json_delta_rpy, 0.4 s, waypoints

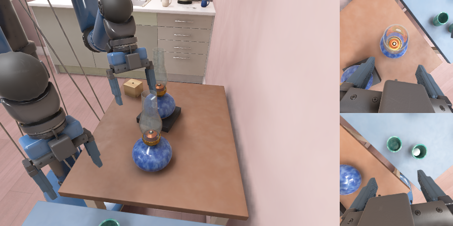R 332 -380 183, 18 -11 -98, -54 -84 0, 92. L 400 -143 243, 21 -24 -95, -75 -66 0, 94. Base. Camera 562 -578 552, -11 77 -63, 99 16 2

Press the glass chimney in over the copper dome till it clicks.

{"right": {"position": {"x": -0.2, "y": 0.4, "z": 0.0}, "rotation": {"roll": -0.1, "pitch": -0.1, "yaw": 0.0}, "grip": 1.00}, "left": {"position": {"x": -49.9, "y": 20.3, "z": -17.5}, "rotation": {"roll": -3.5, "pitch": -3.1, "yaw": -3.0}}, "base": {"forward": 0.0, "left": 0.1, "turn_left": 0.0}}
